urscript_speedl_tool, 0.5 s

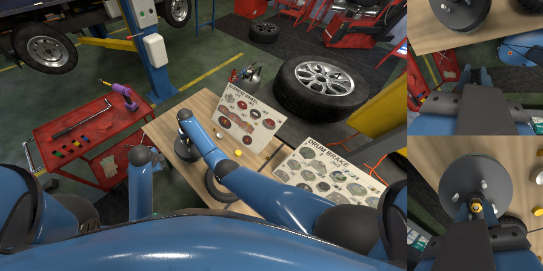R -85 753 437, 0 100 0, 89 0 45, 36. L -209 673 263, 2 97 25, 33 23 -91, 23. Base. Camera 892, 0 85 53, 100 0 0

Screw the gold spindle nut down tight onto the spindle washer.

speedl(in_tool([0.000, 0.001, 0.002, -0.01, 0.01, -2.01]), a=5) # right
rq_move(157) # right
speedl(in_tool([0.000, 0.000, 0.000, 0.00, 0.00, 0.00]), a=5) # left
rq_move(192) # left
set_base([0.000, 0.000, 0.000])
